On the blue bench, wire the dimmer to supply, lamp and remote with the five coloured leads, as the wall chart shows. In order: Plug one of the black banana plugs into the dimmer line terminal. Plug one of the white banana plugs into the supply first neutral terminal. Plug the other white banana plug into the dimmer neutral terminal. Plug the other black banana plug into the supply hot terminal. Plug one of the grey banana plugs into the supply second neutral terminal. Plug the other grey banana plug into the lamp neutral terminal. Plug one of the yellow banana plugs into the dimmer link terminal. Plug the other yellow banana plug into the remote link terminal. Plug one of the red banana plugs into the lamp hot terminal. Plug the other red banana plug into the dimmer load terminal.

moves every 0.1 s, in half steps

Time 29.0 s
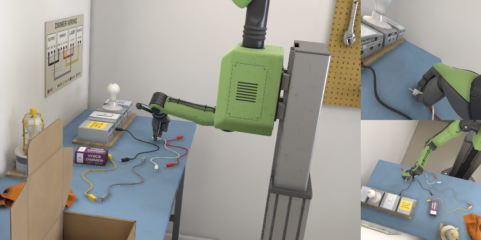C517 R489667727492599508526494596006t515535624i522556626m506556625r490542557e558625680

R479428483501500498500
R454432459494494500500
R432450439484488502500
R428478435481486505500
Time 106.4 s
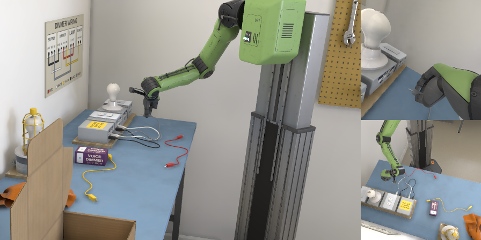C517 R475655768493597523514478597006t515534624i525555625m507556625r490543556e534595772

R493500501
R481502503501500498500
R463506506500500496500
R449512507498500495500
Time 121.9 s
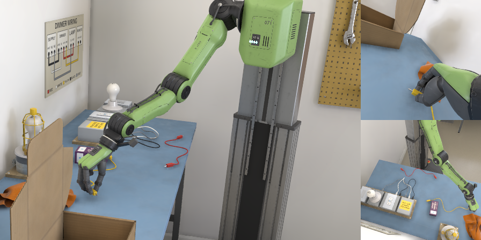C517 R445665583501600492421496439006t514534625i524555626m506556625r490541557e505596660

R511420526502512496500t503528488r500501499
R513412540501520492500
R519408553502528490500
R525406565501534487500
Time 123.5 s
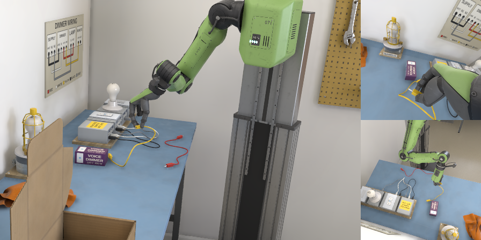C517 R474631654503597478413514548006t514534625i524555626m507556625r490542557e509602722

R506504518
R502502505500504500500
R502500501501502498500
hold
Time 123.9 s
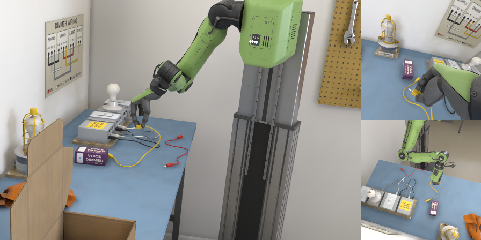C517 R475632656502598478416514552006t514534625i524555626m507556625r490542557e509602724

hold
hold
B500500496
B498500485
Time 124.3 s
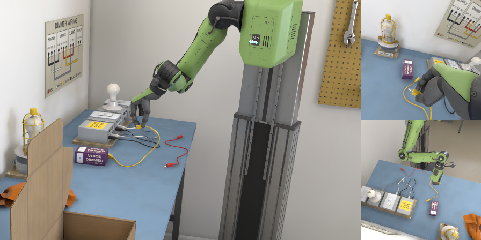C517 R474632657502598479416513552006t514534625i524555626m507556625r490542557e509602724

B497500470
B495500456
R500500504 B494500445
R501500503499500502500 B493500436
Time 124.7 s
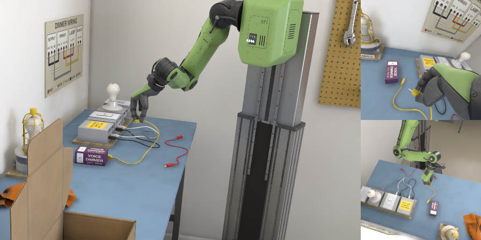C517 R472632673500598479423513562006t514534625i524555626m507556625r490542557e515602735

B492500430
R500498500 B492501427
B492501427
B492501431
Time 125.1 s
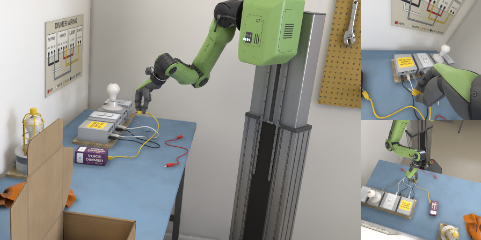C517 R472632702495598479438513577006t514534625i524555626m507556625r490542557e527602754

B493500438
B494500447
B495500459
B497500472
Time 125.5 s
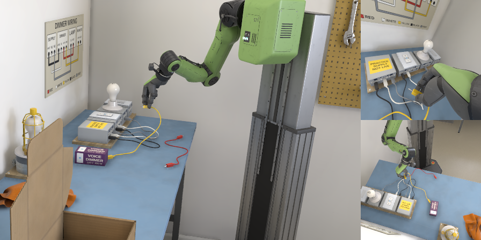C517 R478632725491598480452513587006t514534625i524555626m507556625r490542557e540602765

B499500486
R499500497
hold
R499500497
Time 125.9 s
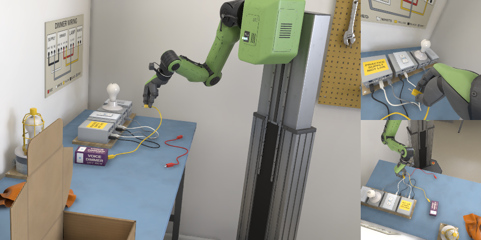C517 R478632726491598480453513587006t514534625i524555626m507556625r490542557e542602767

hold
R500500500500500500500
hold
hold
R497494512502506505500
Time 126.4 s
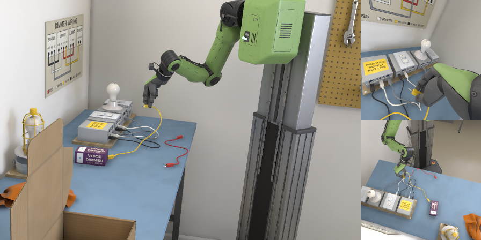C517 R478632726491598480453513587006t514534625i524555626m507556625r490542557e542602767

R496490531502514510500t504527489m499487493r500501499
R492494560506528516500
R487506583510540517500
R485538587512548507500
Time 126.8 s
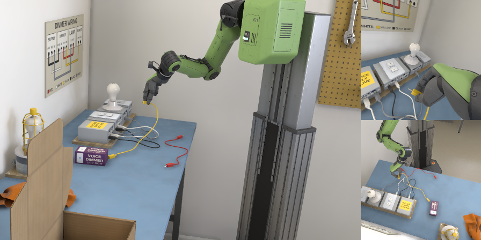C517 R476631738478597488470505595006t515534625i524555626m507556625r490543556e541596776

R485572576511552494500
R486588553510546482500
R489588537507538477500
R494566524506526481500
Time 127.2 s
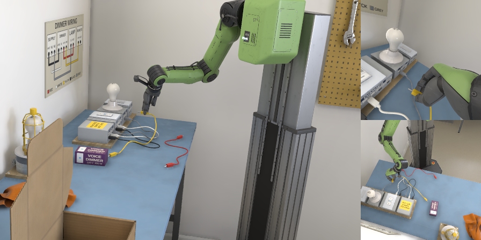C517 R473649751486599502504499600006t515534625i524555626m508556625r490543556e538600769

R498540514503516488500
R500518506
hold
R500498500500500500500
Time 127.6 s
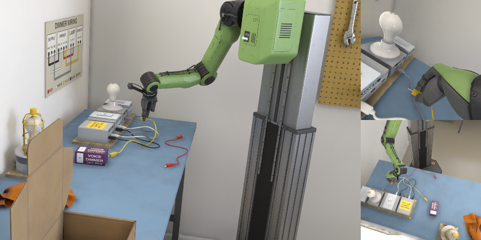C517 R473655753492600504512497599006t515534625i524555626m508556625r490543556e536601765

hold
hold
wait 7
R493502501
R482504501500502500500
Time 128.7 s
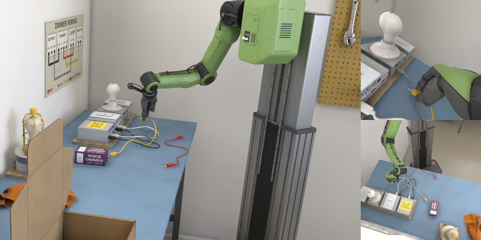C517 R472655753492600504512497599006t515534625i524555626m508556625r490543556e536601765

R464506502
R453512504497502501500
R448524504497504501500
R453532504495504502500
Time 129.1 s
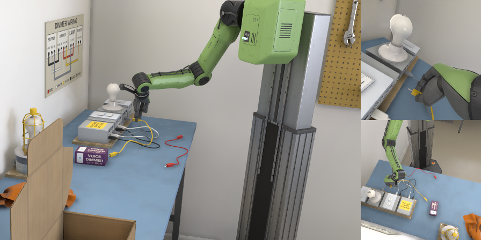C517 R463658754492600502514499599006t515534625i524555626m508556625r490543556e529601761

R464528504495500502500
R475518503
R481508503497500501500
R481502503
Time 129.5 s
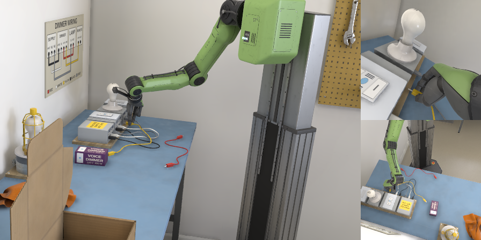C517 R457662755491600500514502599006t515534625i524555626m508556625r490543556e525601757

R482498501i497487494m498486492
R484498502
R490500502
R494500500
